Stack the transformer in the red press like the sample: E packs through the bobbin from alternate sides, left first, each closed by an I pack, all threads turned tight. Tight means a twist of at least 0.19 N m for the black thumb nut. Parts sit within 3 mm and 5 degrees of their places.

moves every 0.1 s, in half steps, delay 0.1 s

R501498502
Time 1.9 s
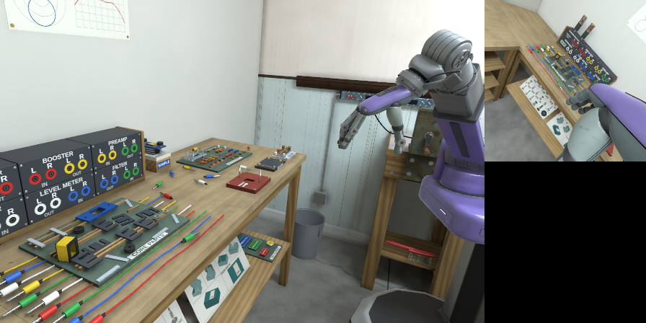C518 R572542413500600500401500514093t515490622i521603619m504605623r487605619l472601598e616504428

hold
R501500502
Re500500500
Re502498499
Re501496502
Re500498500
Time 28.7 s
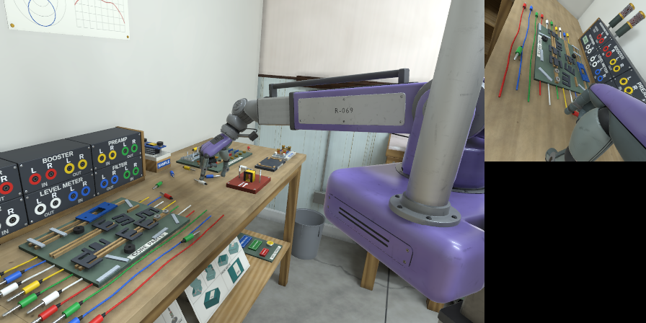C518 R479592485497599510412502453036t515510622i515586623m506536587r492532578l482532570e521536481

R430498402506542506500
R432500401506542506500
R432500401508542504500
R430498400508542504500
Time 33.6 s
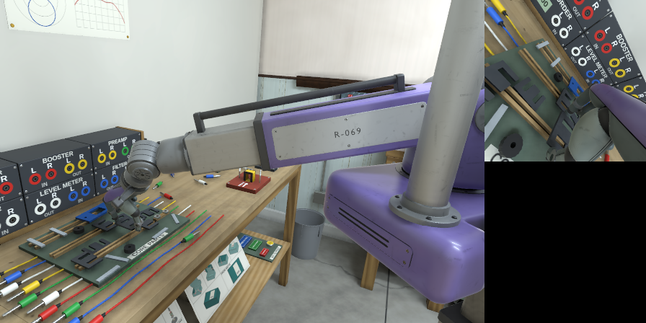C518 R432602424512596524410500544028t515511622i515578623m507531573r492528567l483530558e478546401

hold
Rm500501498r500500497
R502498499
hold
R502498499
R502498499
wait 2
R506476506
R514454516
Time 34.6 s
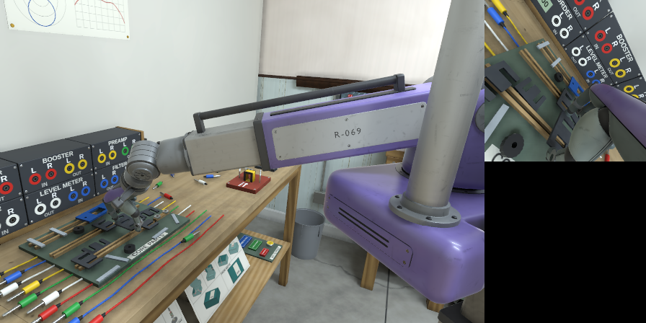C518 R432602424512596524410500544029t515511622i515578623m507533570r492529564l483531557e478546401

R532444542
R552452566
R566472587
R573486595
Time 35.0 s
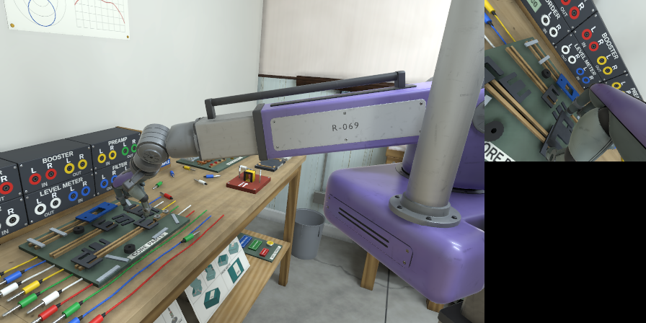C518 R438593431512597523410500544029t515511622i515578623m507533570r492529564l483531557e484539407

R573496595
R574498597
R571498595
R573498595
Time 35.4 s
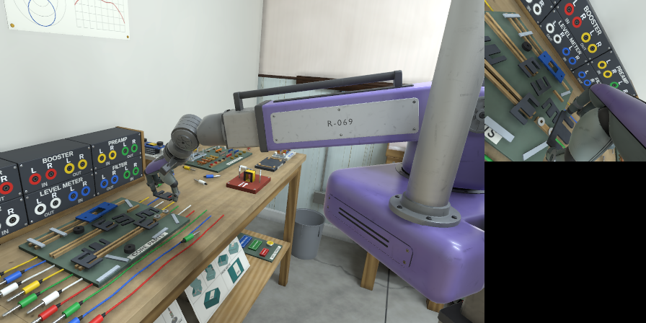C518 R452592449511597523410500543029t515511622i515578623m507533570r492529564l483531557e497537421

R573498595502500499500
R574498597
R573498595
R573498595501500497500
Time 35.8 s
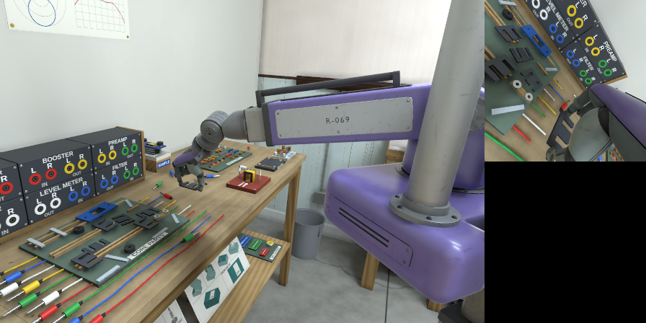C518 R467592468511597523410500543029t515511622i515578623m507533570r492529564l483531557e510537436

R573498595
R573498595
R575498594
R573498595
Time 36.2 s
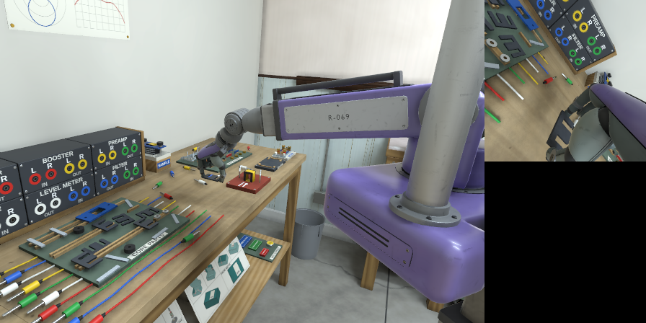C518 R482592486512596523410501543029t515511622i515578623m507533570r492529564l483531557e522537451

R573498595502500499500t499510498
R572502593
R568514586
R560528578
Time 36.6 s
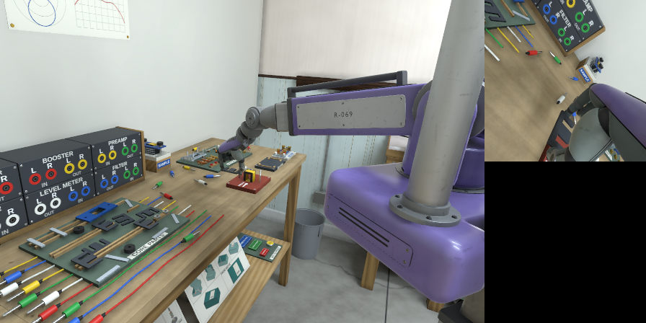C518 R496592505512596524410501543028t514512622i515579623m507533570r492529564l483531557e533537466

R547546558
R531556538
R518558519
R507548508
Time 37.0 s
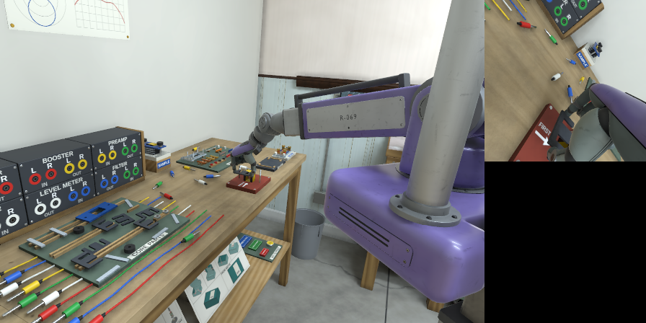C518 R506600517512596524410501543028t514512622i515579623m507533570r492529564l483531557e540544476

R503528501
R502510499
hold
hold
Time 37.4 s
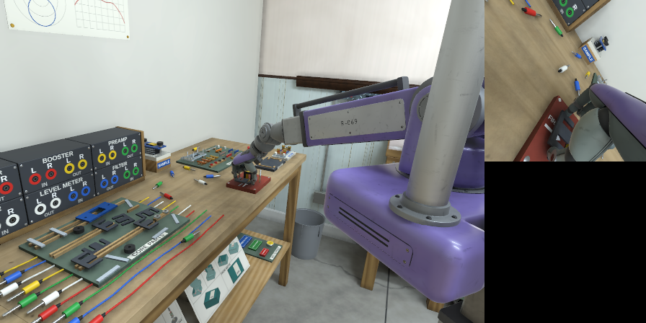C518 R507607518513596524410501543028t514512622i515579623m507533570r492529564l483531557e540550477

hold
R503498501502502499500
R504500505504504499500
R505502509504504499500
R506502511
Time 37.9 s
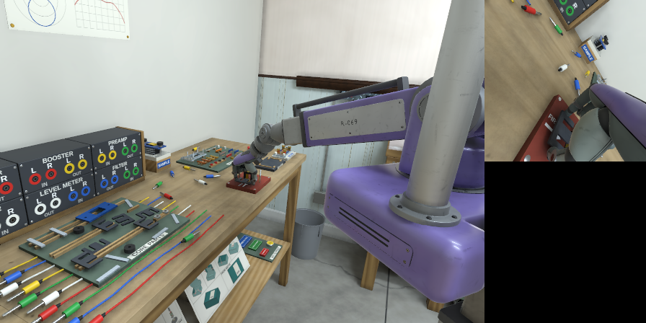C518 R507608519513596525410501544028t514512622i515579623m507533570r492529564l483531557e540550477

R506500511
R506498511
R506498511
R509498512
